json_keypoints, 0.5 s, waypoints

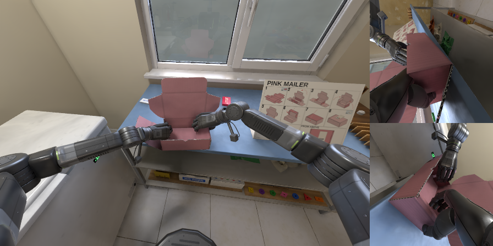R 599 -32 54, 45 8 -89, -14 99 2, 48, tips 15 16 124, 21 79 125, 4 79 125, -12 77 122, -27 78 109. L 579 168 34, 80 7 -60, -9 100 -1, 0, tips 13 -41 123, 20 -52 125, 3 -52 124, -12 -51 121, -29 -50 109. Base. Head 6 38. Camera 125 9 544, 72 8 -69, 11 -99 -1
{"right": {"points": [544.2, -41.6, 160.3, 603.5, -65.6, 53.2, 593.8, 2.2, 54.6], "thumb": [14.7, 15.6, 124.1], "index": [20.9, 78.9, 125.0], "middle": [4.1, 79.2, 125.3], "ring": [-12.0, 76.6, 122.0], "little": [-27.2, 78.0, 109.0]}, "left": {"points": [483.4, 159.9, 105.8, 578.3, 178.0, 33.9, 580.1, 158.1, 34.1], "thumb": [13.1, -40.7, 122.7], "index": [19.9, -52.5, 125.3], "middle": [3.0, -51.7, 124.2], "ring": [-12.2, -50.7, 120.7], "little": [-29.2, -50.0, 109.5]}, "base": [0.0, 0.0, 0.000], "head": [0.106, 0.664]}

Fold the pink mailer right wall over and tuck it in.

{"right": {"points": [534.4, -36.5, 142.3, 606.5, -61.7, 46.6, 600.1, -14.2, 41.4], "thumb": [15.8, 28.8, 122.2], "index": [21.0, 69.0, 124.0], "middle": [4.2, 72.5, 124.2], "ring": [-12.0, 70.7, 122.0], "little": [-27.3, 73.3, 108.8]}, "left": {"points": [481.1, 161.7, 92.2, 576.5, 179.8, 20.9, 578.2, 159.9, 21.0], "thumb": [20.7, -77.7, 100.1], "index": [19.3, -29.6, 113.6], "middle": [4.6, -41.8, 118.5], "ring": [-12.1, -46.7, 118.9], "little": [-27.2, -47.9, 108.6]}}
